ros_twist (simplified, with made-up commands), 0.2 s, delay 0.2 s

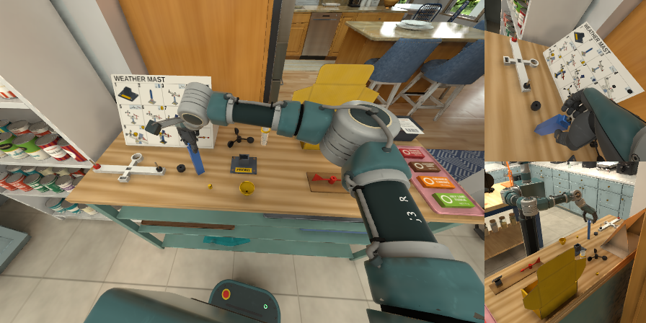R 477 282 154, 0 0 -100, 63 78 0, 38, tips 15 20 124, 21 74 126, 4 74 125, -12 74 122, -28 76 109. Base. Head 14 50. Camera 130 18 540, 63 15 -76, 23 -97 0

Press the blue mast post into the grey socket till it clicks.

twist: {linear: {x: 0.003, y: 0.002, z: -0.004}, angular: {x: 0.00, y: 0.00, z: 0.00}}
gripper: {position: 0.024}
thumb: {thumb_x: 0.001, thumb_y: 0.010, thumb_z: 0.000}
index: {index_x: 0.000, index_y: -0.025, index_z: 0.000}
middle: {middle_x: 0.000, middle_y: -0.020, middle_z: 0.000}
ring: {ring_x: 0.000, ring_y: -0.022, ring_z: 0.000}
little: {little_x: 0.000, little_y: -0.022, little_z: 0.000}
cmd_vel: {linear: {x: 0.000, y: 0.000}, angular: {z: 0.00}}
head: {pan: 0.00, tilt: 0.00}
